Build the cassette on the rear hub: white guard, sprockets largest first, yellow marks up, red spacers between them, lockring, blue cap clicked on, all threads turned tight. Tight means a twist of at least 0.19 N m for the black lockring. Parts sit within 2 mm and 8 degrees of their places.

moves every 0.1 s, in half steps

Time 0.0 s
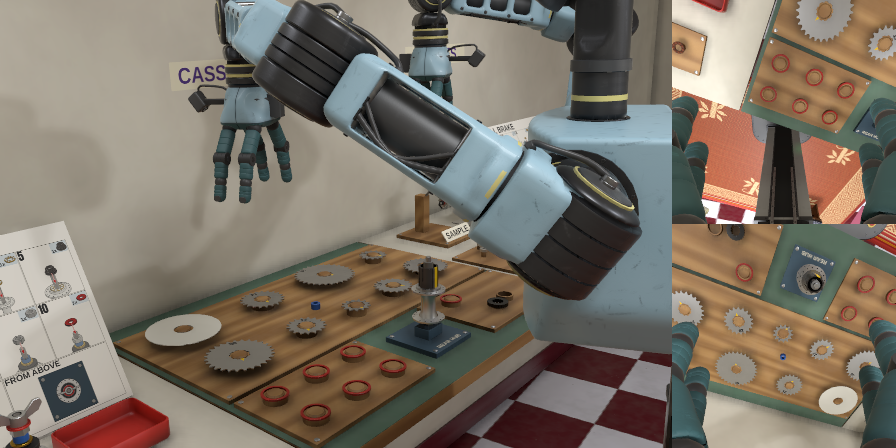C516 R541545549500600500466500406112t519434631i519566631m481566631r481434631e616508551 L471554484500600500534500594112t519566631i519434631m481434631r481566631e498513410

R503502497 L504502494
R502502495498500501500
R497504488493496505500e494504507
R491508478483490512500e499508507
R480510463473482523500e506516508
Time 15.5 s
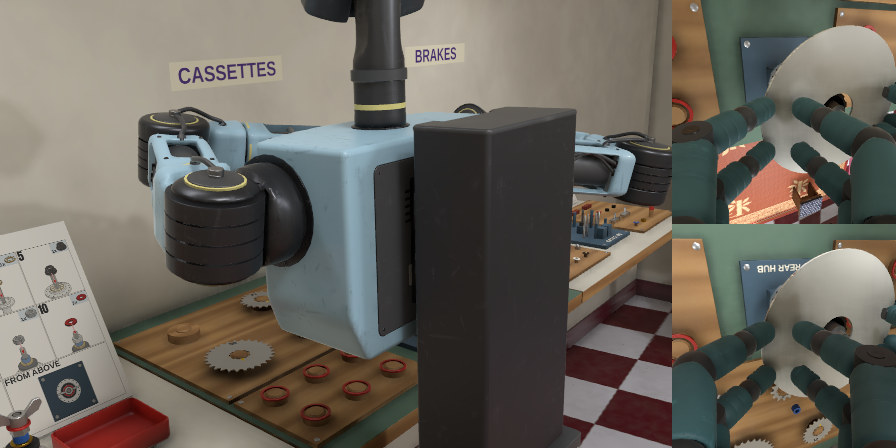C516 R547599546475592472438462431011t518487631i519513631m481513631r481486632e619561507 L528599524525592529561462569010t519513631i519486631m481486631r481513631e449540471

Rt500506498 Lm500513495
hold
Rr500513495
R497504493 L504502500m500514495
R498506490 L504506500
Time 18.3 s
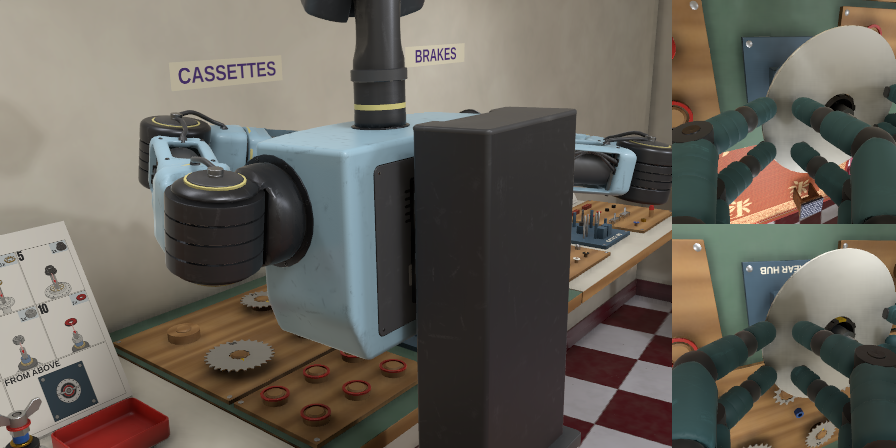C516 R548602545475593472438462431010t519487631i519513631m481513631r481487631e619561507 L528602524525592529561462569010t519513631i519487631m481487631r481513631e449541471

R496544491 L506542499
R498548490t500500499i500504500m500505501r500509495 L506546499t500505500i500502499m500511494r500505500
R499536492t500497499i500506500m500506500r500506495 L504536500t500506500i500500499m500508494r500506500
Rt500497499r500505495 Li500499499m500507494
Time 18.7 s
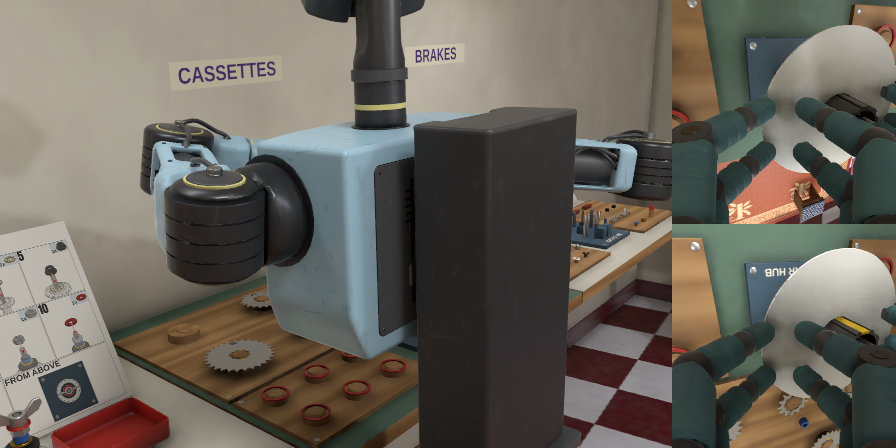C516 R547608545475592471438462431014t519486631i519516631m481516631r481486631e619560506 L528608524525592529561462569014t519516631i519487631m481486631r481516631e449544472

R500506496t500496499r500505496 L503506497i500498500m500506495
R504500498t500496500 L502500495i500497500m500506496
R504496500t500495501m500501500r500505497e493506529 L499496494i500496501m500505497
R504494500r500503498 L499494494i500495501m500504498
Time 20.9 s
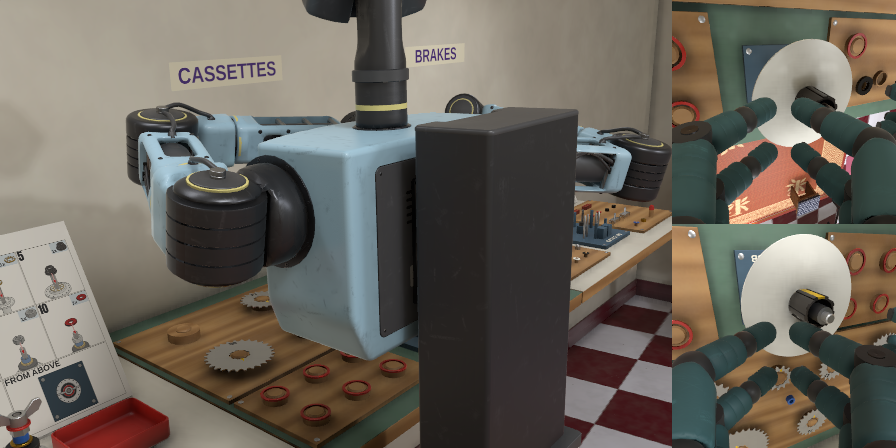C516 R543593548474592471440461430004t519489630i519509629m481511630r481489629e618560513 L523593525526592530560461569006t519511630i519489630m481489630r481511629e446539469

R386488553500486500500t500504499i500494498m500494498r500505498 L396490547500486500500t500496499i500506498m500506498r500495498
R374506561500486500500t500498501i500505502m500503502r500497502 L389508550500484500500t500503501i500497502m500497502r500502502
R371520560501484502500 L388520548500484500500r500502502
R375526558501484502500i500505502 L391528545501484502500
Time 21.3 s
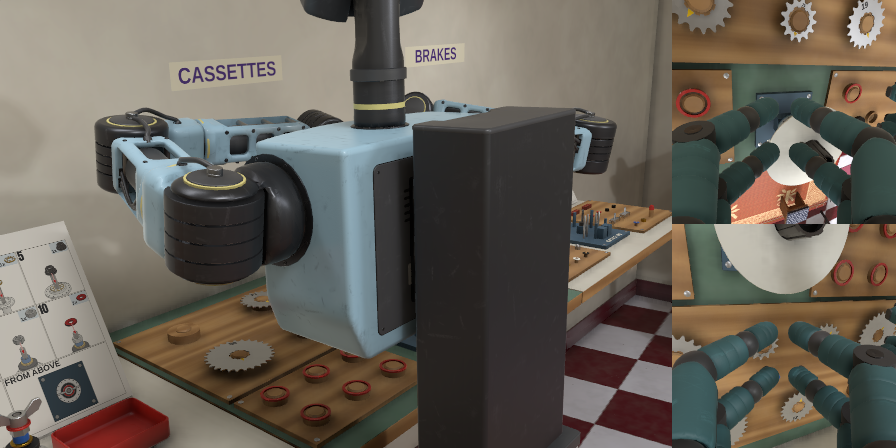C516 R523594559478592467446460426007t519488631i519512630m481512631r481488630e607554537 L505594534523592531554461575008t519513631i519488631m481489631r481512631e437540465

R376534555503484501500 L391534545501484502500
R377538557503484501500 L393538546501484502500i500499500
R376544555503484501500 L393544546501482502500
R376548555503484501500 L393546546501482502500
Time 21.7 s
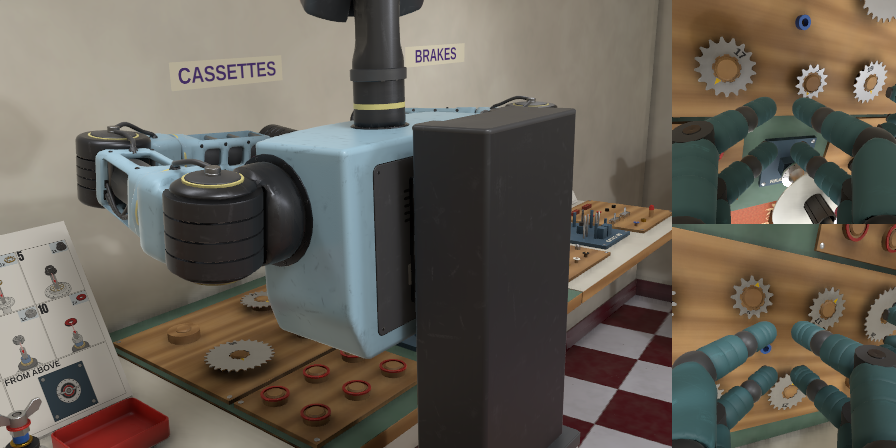C516 R502600569481592465453460421009t519487631i519513631m481512631r481487631e588549554 L487600543520592533547461579010t519513631i519487631m481488631r481513631e432544462

R378550555503484503500e342488563 L395550545500482500500
R379552554503486503500 L394552543500484500500
R384554554503486503500 L398554541501486502500
R385558551503488501500 L398556541501486502500
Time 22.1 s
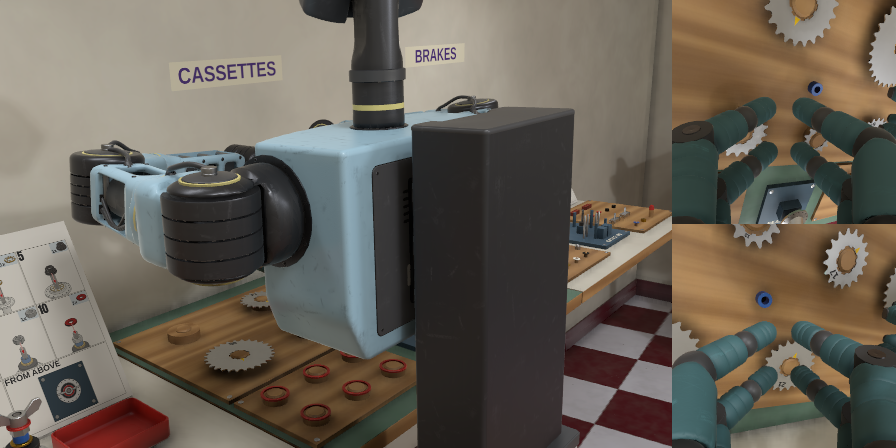C516 R483608579484592463461460417009t519487631i519513631m481512631r481487631e566548562 L469609551517592534540462583010t519513631i519487631m481488631r481513631e430549461

R389562550503488501500 L401560542501488502500
R395566545503490501500 L404564539503488501500
R416568534 L419564530
R439564520 L441562521
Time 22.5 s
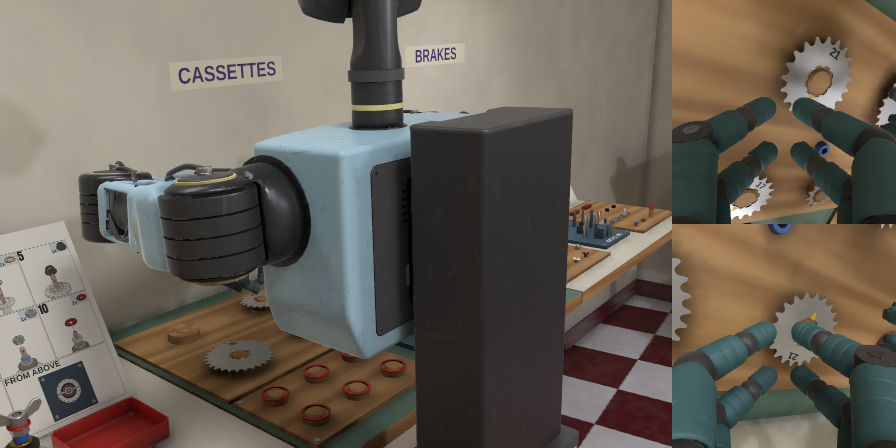C516 R466619587486592462465460415009t519487631i519513631m481512631r481487631e541553563 L454619559515592536535461585010t519513631i519487631m481488631r481513631e431556462

R468546507 L468544507501498502500
L489522500
R502510495
hold
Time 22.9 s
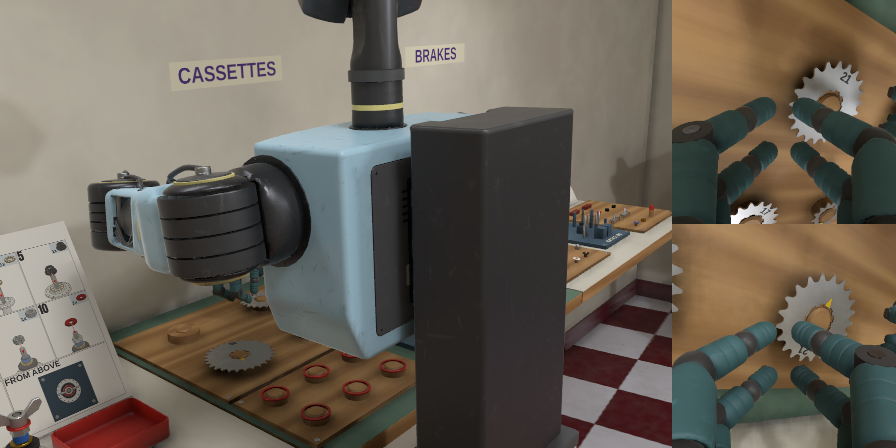C516 R463623588486592463466460415009t519487631i519513631m481512631r481487631e533556561 L451624560514592536535462586010t519513631i519487631m481488631r481513631e434559463

hold
hold
B500497500
B500489500
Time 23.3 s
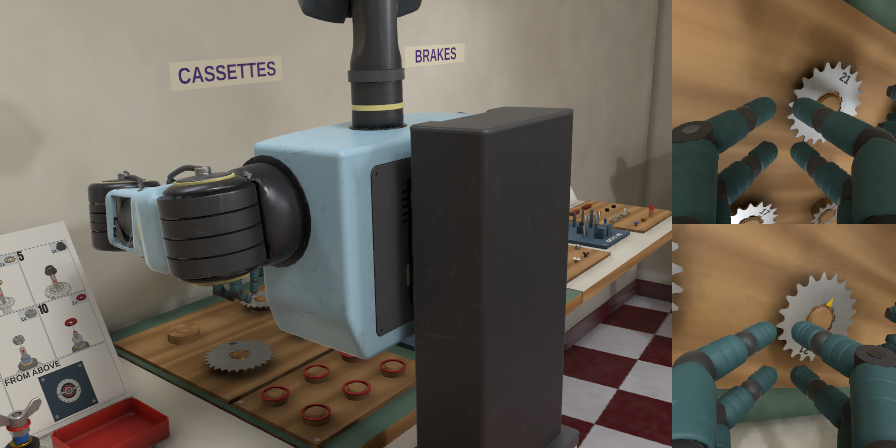C516 R463623589486592463465461415009t519487631i519513631m481512631r481487631e533556561 L451624561514592536535461585010t519513631i519487631m481488631r481513631e434559463

B499477501
B499465501
B499455501
B499448500
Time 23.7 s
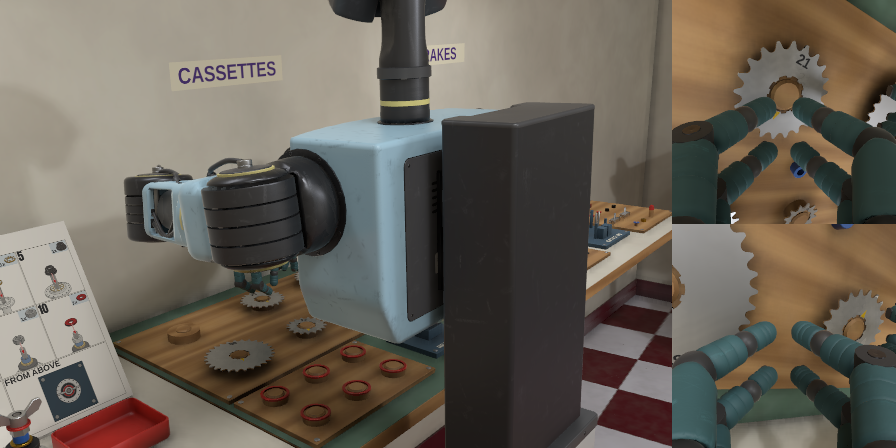C516 R473623600486592464466461415009t519487631i519513631m481512631r481487631e542556571 L462623572514592536534461586010t519513631i519487631m481488631r481513631e443559473

B499445501
B499445501
B499448501
B499454501
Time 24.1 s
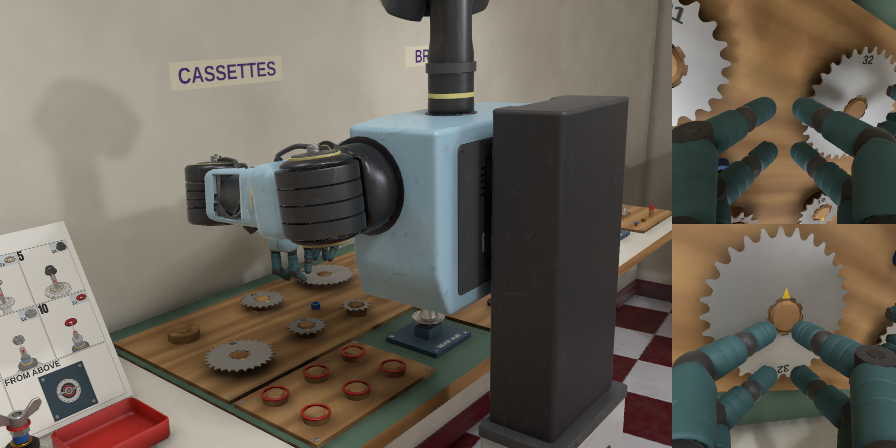C516 R489624617486592463466460415009t519487631i519513631m481512631r481487631e558556588 L478624589514592536534462586010t519513631i519487631m481488631r481513631e459559490

B500463501
B500473500
B500485500
hold
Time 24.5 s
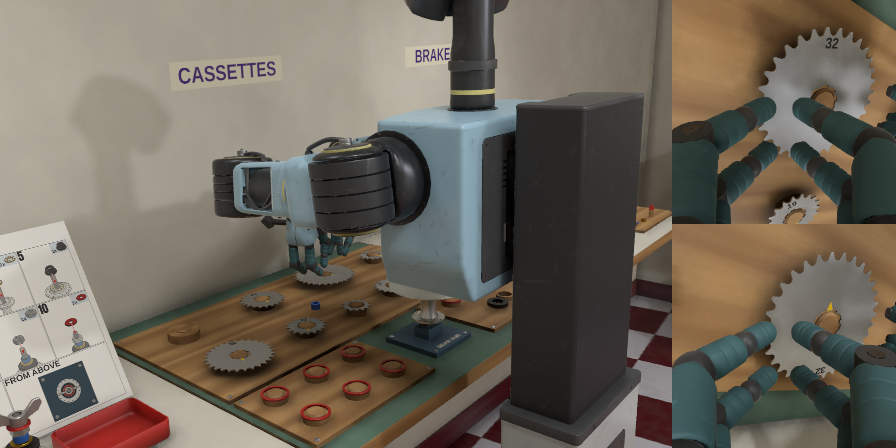C516 R495624625486592463466460415009t519487631i519513631m481512631r481487631e566556597 L484624596514592536534462586010t519513631i519487631m481488631r481513631e467559498

L499498487
hold
hold
R511500495
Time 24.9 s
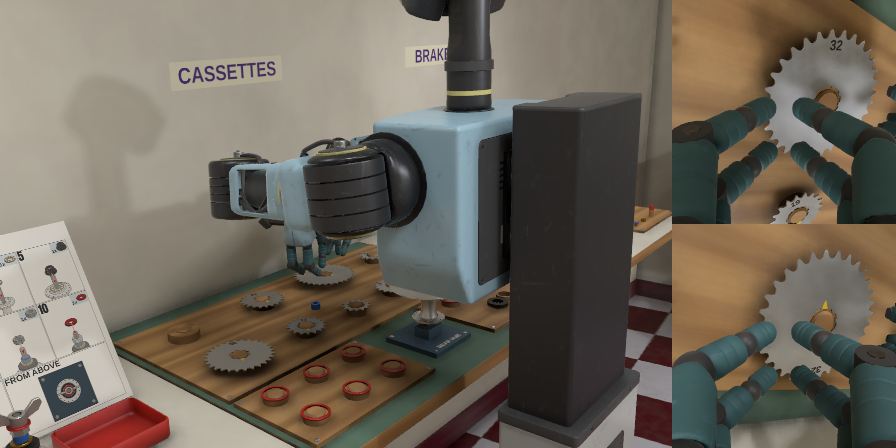C516 R495623624486592463466461415009t519487631i519513631m481512631r481487631e566556597 L483624595514592536534461586010t519513631i519487631m481488631r481513631e467559498

hold
hold
hold
R504512489 L501510491
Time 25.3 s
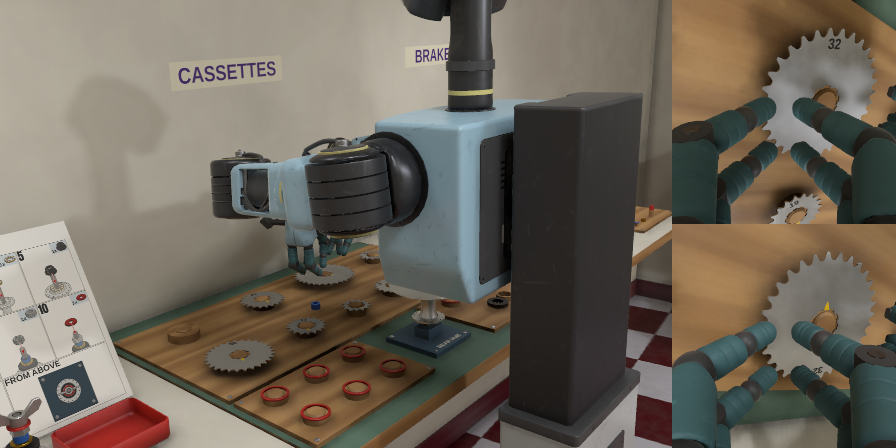C516 R495623624486592463466461415009t519487631i519513631m481512631r481487631e566556597 L483624595514592536534461586010t519513631i519487631m481488631r481513631e467559498

R506524489 L501524491
R506534489 L503534492
R506532489 L501532493
R505522487 L504522494
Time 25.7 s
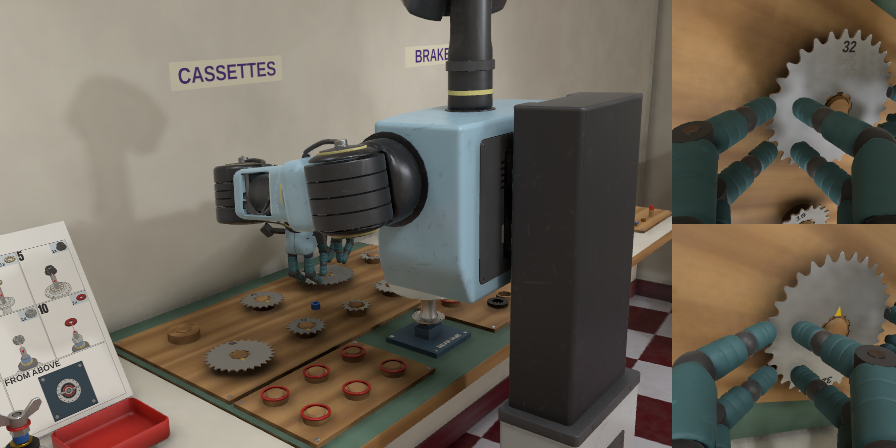C516 R495629624486592463466461415009t519487631i519513631m481512631r481487631e565559596 L483629596514592536534462586010t519513631i519487631m481488631r481513631e468561499

R504510485503500501500 L505510496
R504502483 L506502498
R503498481 L504498500
R501498482 L504498500
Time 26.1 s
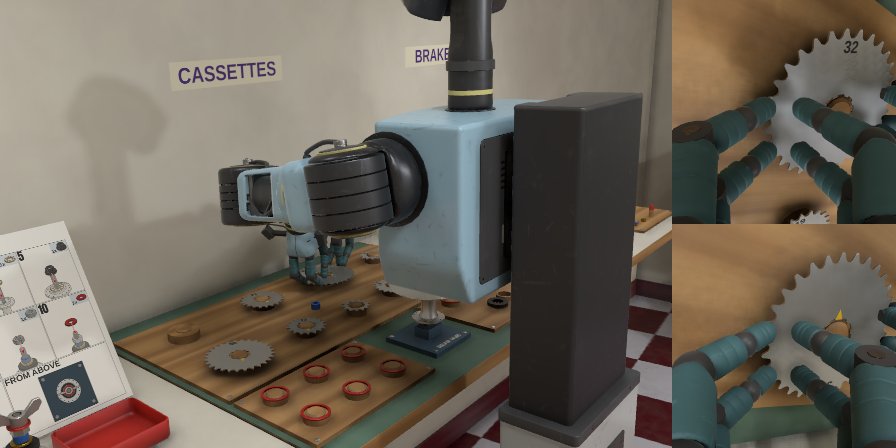C516 R494629622485592464466461414010t519487631i519513631m481512631r481486631e566559596 L484630596514592536534462586011t519513631i519487631m481487631r481513631e469562500

L504498500
Rr500501500
R503502486 Li500501500m500502499
R503502488t500502500
Rr500503500 Li500502500m500504499
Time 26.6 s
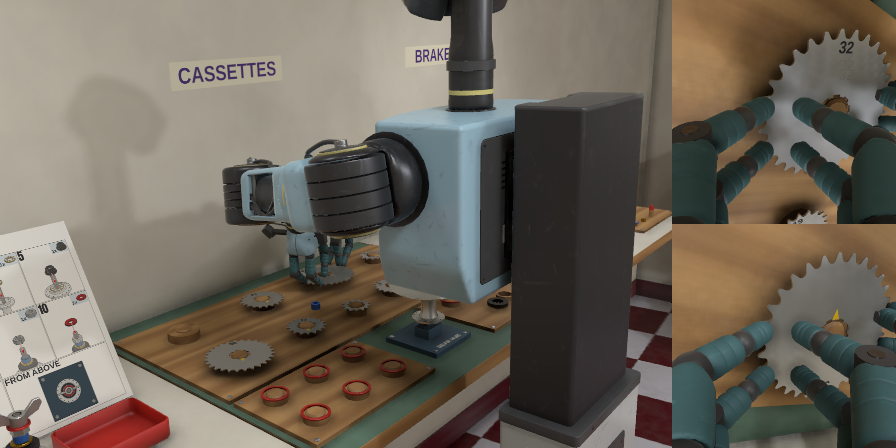C516 R494629622485592465466462414011t519485632i519513631m481512631r481485631e566559597 L484629597514592535534462586011t519513631i519486631m481485631r481513631e471562500

Rt500503500 Lm500504499
Rr500504499
R503500488t500503499 L504500494m500504499
R503498486t500503499r500504499 L505498496i500503499
R501492487r500505499 L505492496
R501484487t500504499 L505482496m500505499
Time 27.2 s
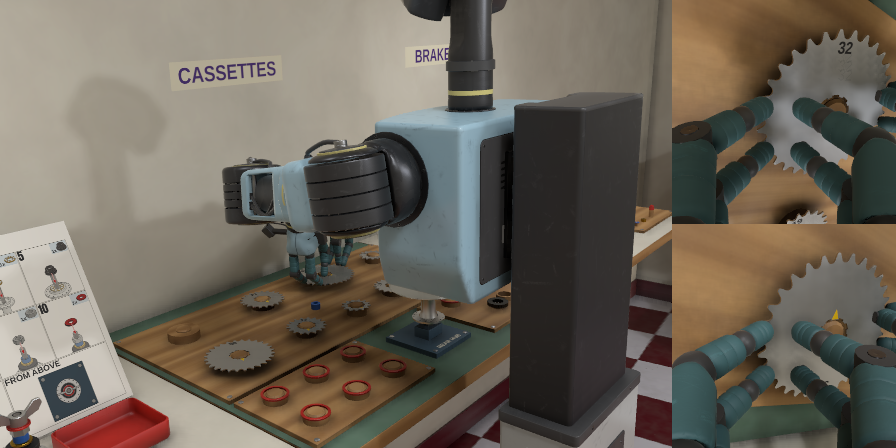C516 R494629622486592464466462414011t519485632i519513631m481512631r481485632e566559597 L484629597514593535534462586013t519513631i519485632m481484632r481513631e471562500

R503476488t500504498r500506498 L505474496i500504499
R503470488t500505498 L504466494i500506498m500507498
R503466488 L506466493
R503468488t500505498r500507497 L504468494i500507498m500508498
